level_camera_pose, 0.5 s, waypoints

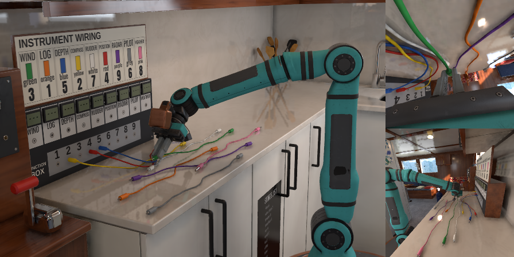R -127 492 1571, -41 64 -65, 85 0 -53, 12. Camera 541, -1 25 97, 100 2 0
R468623643459564435585500447012

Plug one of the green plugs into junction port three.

R450617637430564469541500409000
